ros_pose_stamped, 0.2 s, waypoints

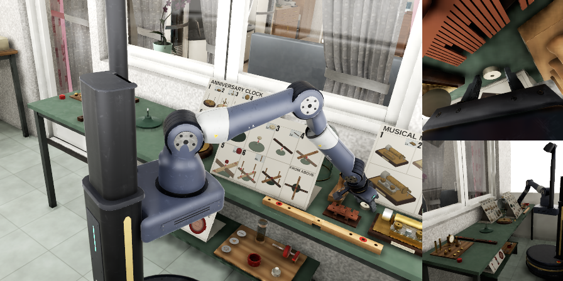R 698 -299 747, 58 -10 -81, 16 99 -1, 55. Base. Camera -497 -780 1529, 58 68 -44, 78 -62 6
pose: {position: {x: 0.6976, y: -0.2987, z: 0.7465}, orientation: {x: 0.075, y: 0.947, z: -0.028, w: 0.311}}
gripper: {position: 0.0545}
base: {forward: 0.0000, left: 0.0000, turn_left: 0.000}

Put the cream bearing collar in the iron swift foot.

pose: {position: {x: 0.6980, y: -0.2985, z: 0.7471}, orientation: {x: 0.075, y: 0.947, z: -0.028, w: 0.310}}
gripper: {position: 0.0265}
base: {forward: 0.0002, left: -0.0004, turn_left: 0.000}
